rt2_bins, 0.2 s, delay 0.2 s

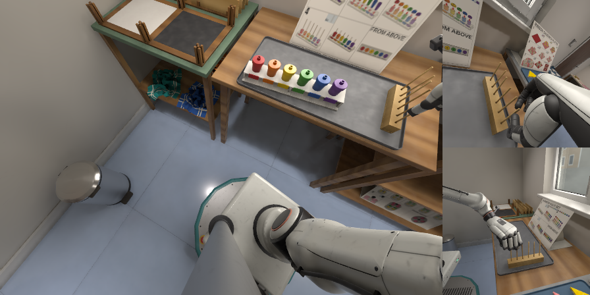R 612 -111 118, 8 -6 -99, 83 -54 10, 3, tips 24 49 155, 26 84 156, 9 62 106, -14 57 94, -30 55 84. Base. Camera -15 192 550, 28 23 -93, 63 -78 0

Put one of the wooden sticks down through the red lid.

0 128 128 128 128 128 128 255 128 128 128 128 127 128 128 128 128 128 128 128 128 128 128 128 128 128
